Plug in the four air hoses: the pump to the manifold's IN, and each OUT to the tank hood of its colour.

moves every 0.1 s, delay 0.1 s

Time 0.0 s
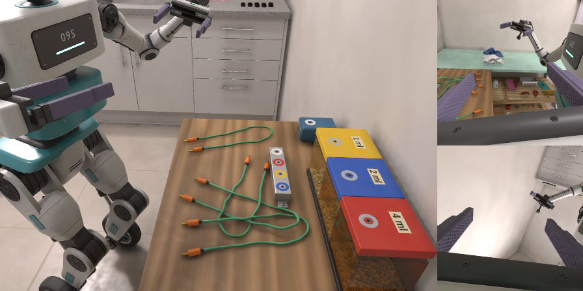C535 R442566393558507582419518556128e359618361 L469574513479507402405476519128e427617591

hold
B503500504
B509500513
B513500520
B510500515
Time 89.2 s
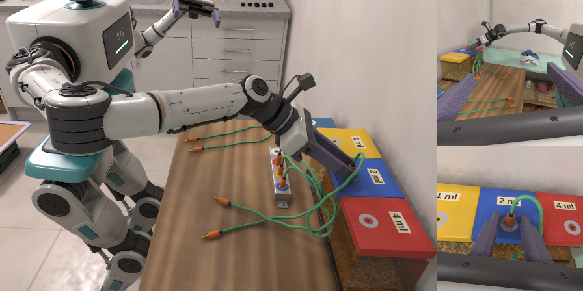C535 R571610385581558489487499401036e454561352 L484574535511507401404476487128e420617596

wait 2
R489493502
R477484503
R468476504
R463474505501500502500
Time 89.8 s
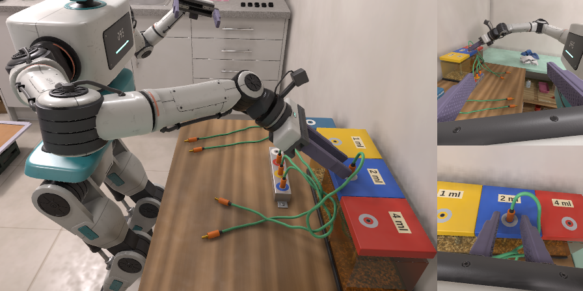C535 R563603386581558489487499401036e448559349 L484573535511507401404476488128e420617596

R462479506505501508500
R464486506509501516500
R469495506512502522500
R473501507514503525500e505485506
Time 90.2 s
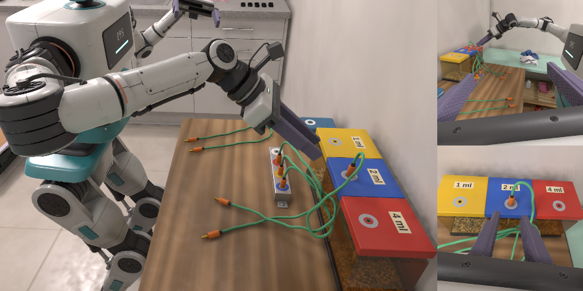C535 R549597388571570494485506401036e442555346 L484573535511507401404476488128e420617596

R475505507514503526500
R476507507513503526500
R475511507512504526500
R475514507511504526500
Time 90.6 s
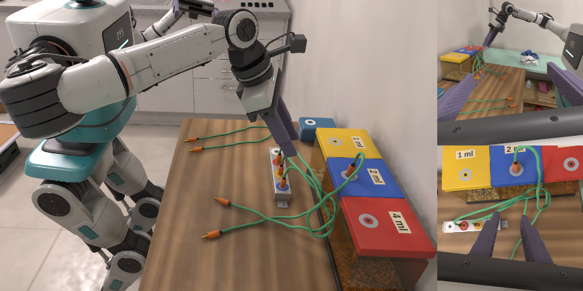C535 R538599391539592508475519405036e448551350 L484574535511507401404476487128e420617596

R475516506509505526500
R475518506508505527500
R476521506508505527500
R477523506507505527500
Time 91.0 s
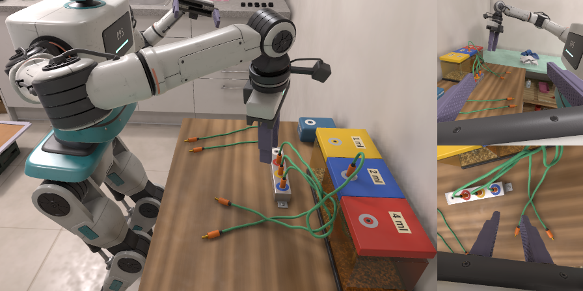C535 R526607394501598520460519410036e457553357 L484574535511507401404476487128e420617596

R477525505505505528500
R477527506504504527500
R478532506503504524500e521519520
R480536505502503519500
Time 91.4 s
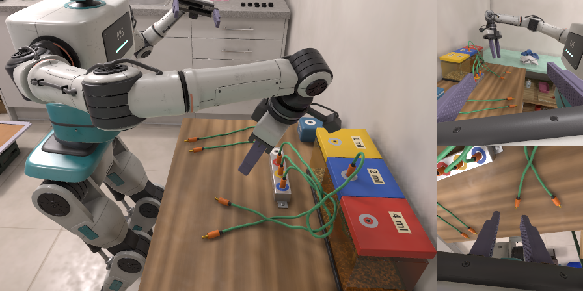C535 R516618396463588529449507414036e468560366 L484574535511507401404476487128e420617596

R484535505501501511500
R488532505500500504500
R492525503
R495518502
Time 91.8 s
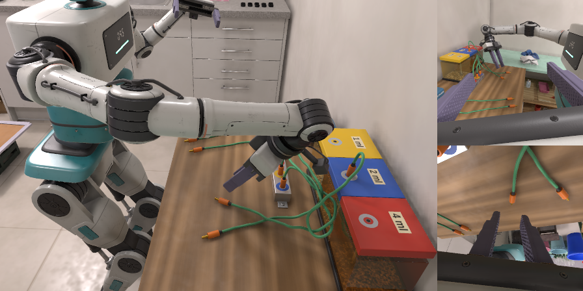C535 R510633398451582531447500415036e469568366 L484573535511507401404476487128e420617596

R498510501
hold
hold
hold
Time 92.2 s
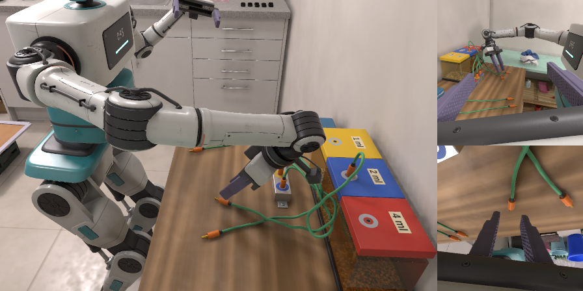C535 R509636399452582530447500415036e468569366 L484574535511507401404476487128e420617596

R498510501500498500490
R496521503500497500500
R495524504500497500500
R495521503
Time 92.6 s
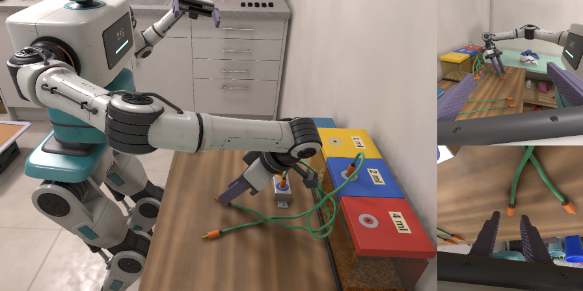C535 R507643400450582529450500414027e469572366 L484574535511507401404476487128e420617596

R496516502
R498511501
R499505501
hold
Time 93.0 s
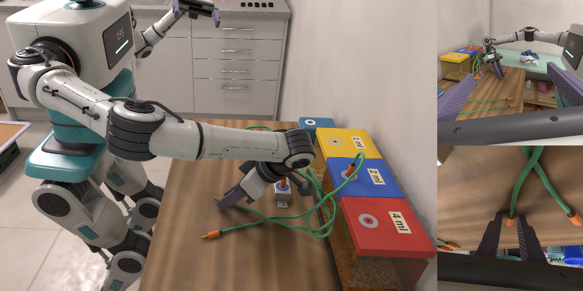C535 R506648400451582528450500413026e469574366 L484573535511507401404476487128e420617596

hold
R500501500500500500474
hold
hold
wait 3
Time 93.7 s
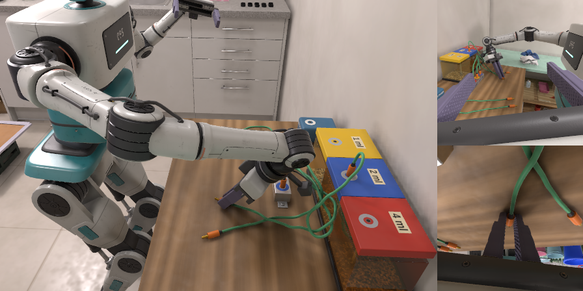C535 R506648400451582528450500413012e469574366 L484574535511507401404476487128e420617596

R499501500
hold
hold
R501490501
R503479501
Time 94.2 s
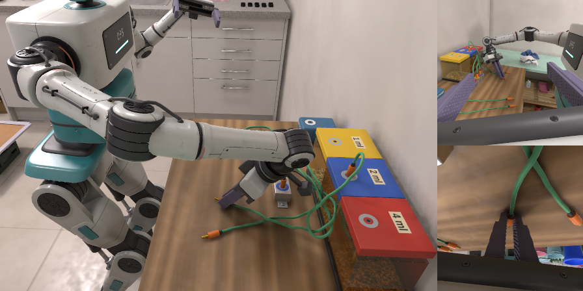C535 R506647401451582528450500413012e468573366 L484574535511507401404476487128e420617596

R509468502501500498500e501482501 Le500499500
R514462504501499494500
R521458506502497487500
R527459507502496481500
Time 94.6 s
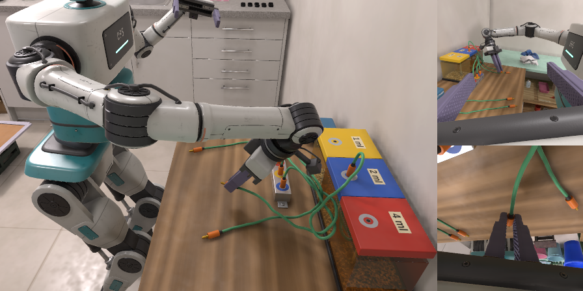C535 R512631402459586529452507412012e468565365 L484574535511507401404476487128e420617596

R533460508502495476500
R537462509501493474500
R540463510500492472500
R542465510499493472500
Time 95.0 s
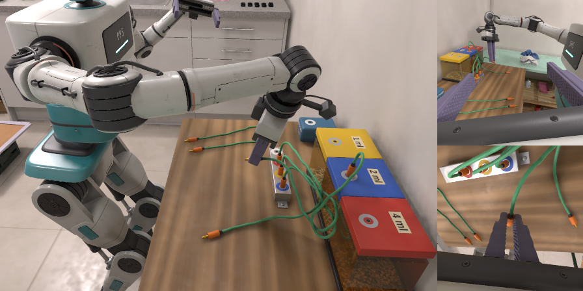C535 R528614406491596528467524408012e464556362 L484574535511507401404476488128e420617596

R543468510497493472500e493484498
R544472511496493471500
R544476511494493471500
R544479510493493472500
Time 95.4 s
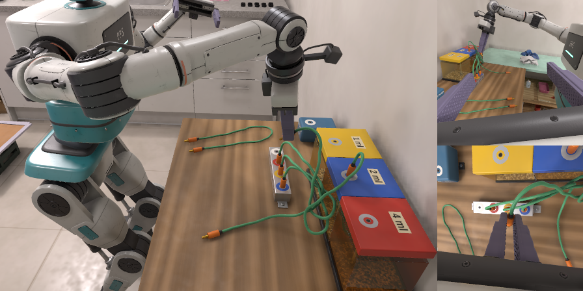C535 R547601411530593523489527404012e461551361 L484574535511507401404476488128e420617596

R542484509491494472500
R538488508490494472500
R534493506489495473500
R530498505489496476500
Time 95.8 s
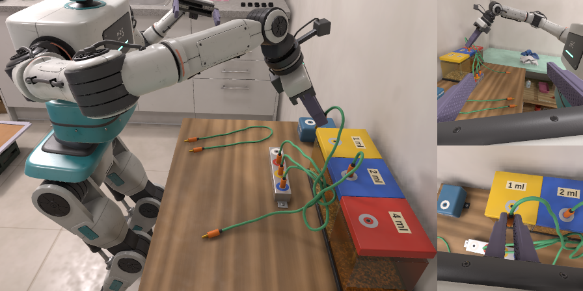C535 R564596414563576514507513401012e461551361 L484573535511507401404476487128e420617596

R525506505491497480500
R519512505493498484500
R511516503496499491500e504506502
R504515501e502504501
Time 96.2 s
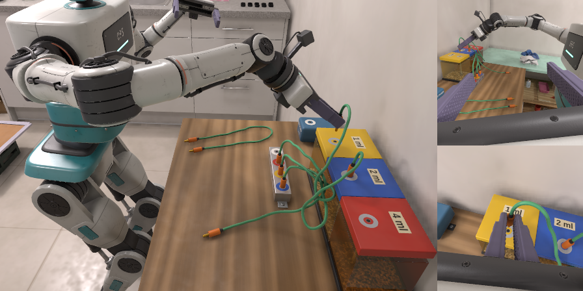C535 R573600416579561510512501401012e462555361 L484573535511507401404476487128e420617596

R500509500499500500500
hold
R500500499
hold
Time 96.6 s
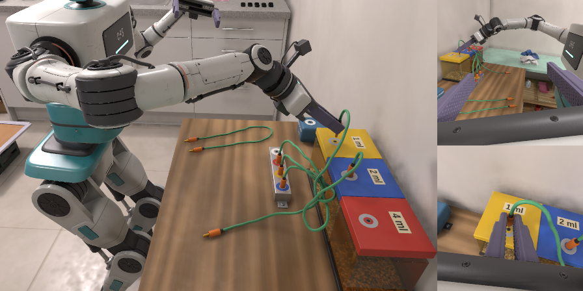C535 R573603416579561509512500401012e463555361 L484574535511507401404476487128e420617596

hold
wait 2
R500503500
R501506499500500499500
R500507499
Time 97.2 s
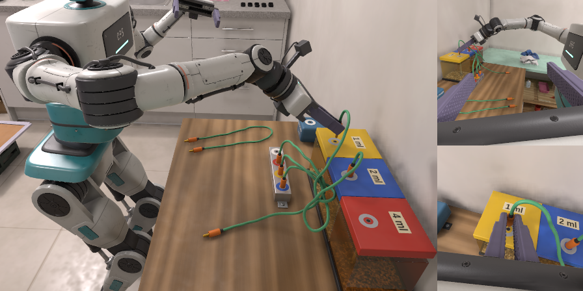C535 R573604416579560509511500401012e463556361 L484574535511507401404476487128e420617596

R500506499
R500506500
R500507500
R500508500500500501500
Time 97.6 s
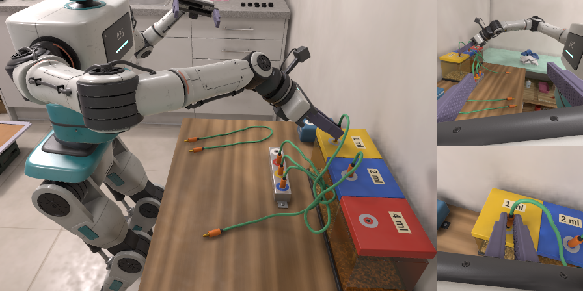C535 R573606416580560509511500401012e463557361 L484573535511507401404476487128e420617596

R500511500500500502500
R500509499
hold
hold
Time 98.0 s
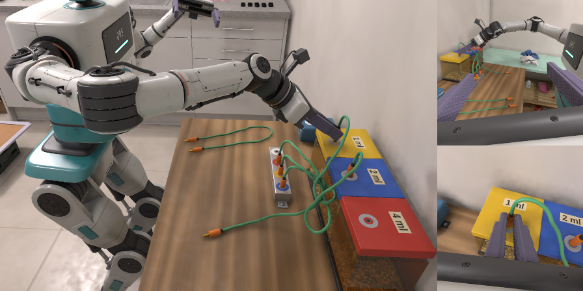C535 R573607416579560509512500401012e463558361 L484573535511507401404476487128e420617596

R499513499499500503500
R499518499499500504500
R499519498
R498523498500501505500
R498528497499501507500
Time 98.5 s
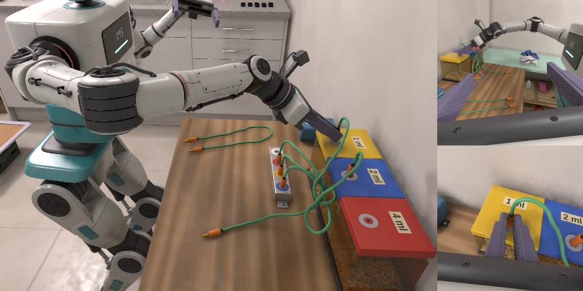C535 R573608416580560509512500401012e463559361 L484573535511507401404476488128e420617596

R497531497499501508500
R497530497
R497526497
R498519498499500505500
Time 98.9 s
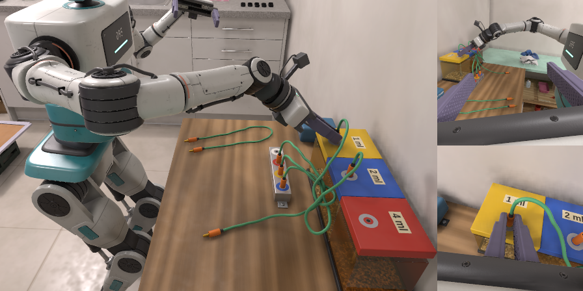C535 R573609416579561509511500401012e464559361 L484573535511507401404476487128e420617596

R499510499500500502500
R500504500500500501500
R500499500500500500500
R500497500
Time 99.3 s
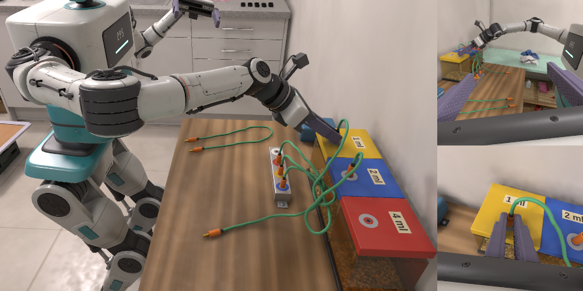C535 R573609416579560509511500401012e463559361 L484574535511507401404476487128e420617596

R500495500
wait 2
R500497500500500499524
R500499500
hold
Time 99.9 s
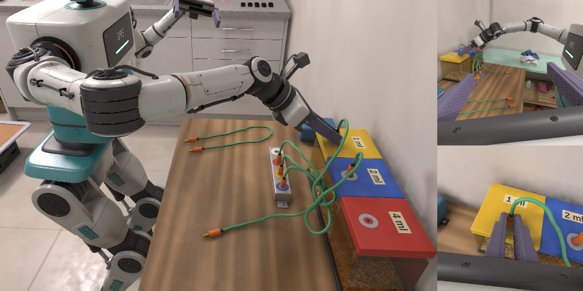C535 R573609416579561509511500401012e463559361 L484573535511507401404476487128e420617596

hold
hold
hold
R500502500
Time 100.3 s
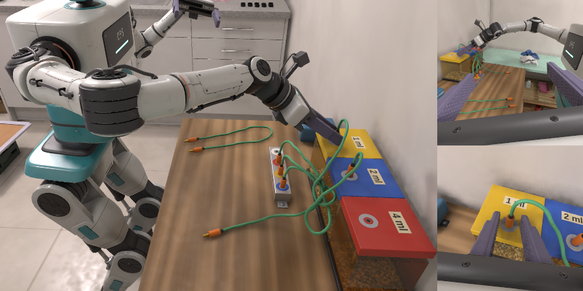C535 R573609416579560509511500401036e463559361 L484573535511507401404476487128e420617596

hold
hold
hold
R488492499
R476482497
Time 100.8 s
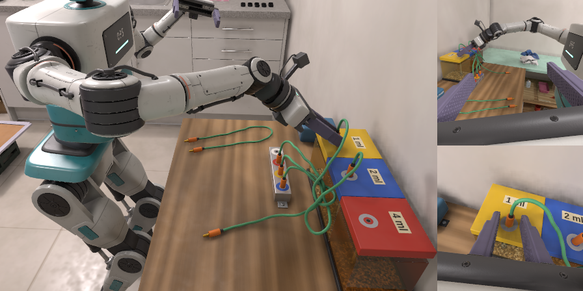C535 R572609416579561509511500401036e462558360 L484574535511507401404476487128e420617596

R466473495
R462472495502501501500e475485483
R465479493507507507500
R471487491513514513500
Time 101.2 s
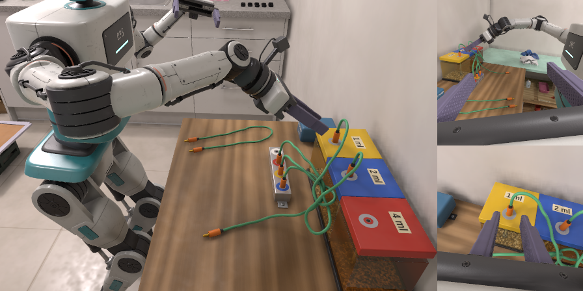C535 R557598414579561509509503400036e452553353 L484573535511507401404476488128e420617596

R478495491515518516500
R483499491515520516500
R485501492515522515500
R485502492514523515500
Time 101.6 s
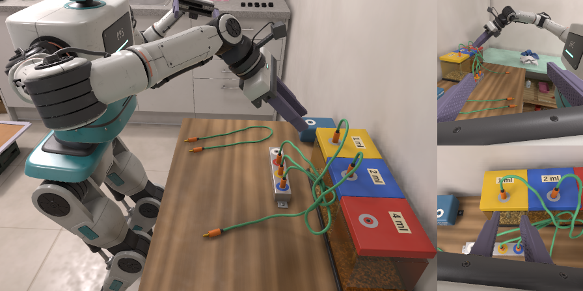C535 R547596410563577504474526407036e452550354 L484574535511507401404476487128e420617596

R485503490512523515500
R486503490511523514500
R485504490510524514500
R485505489508525514500
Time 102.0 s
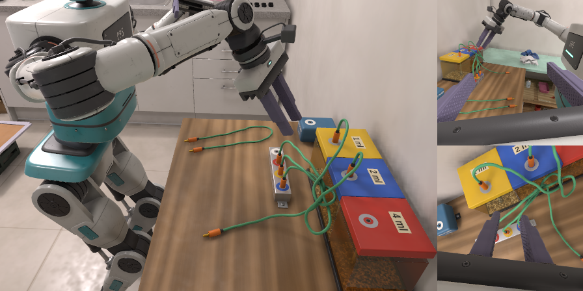C535 R542597406547588500442531425036e455548357 L484574535511507401404476487128e420617596

R485506489507526513500e506493508
R484507488506526513500e505493508
R484508488504526512500
R484508487503527512500
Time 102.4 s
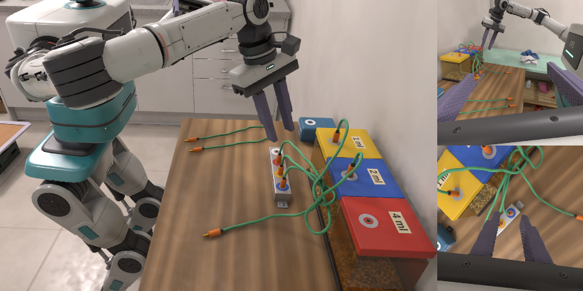C535 R535599401527596494413522457036e457545360 L484574535511507401404476487128e420617596

R484509487502527512500
R484510488501527511500
R485511488499528511500
R485511488497528511500
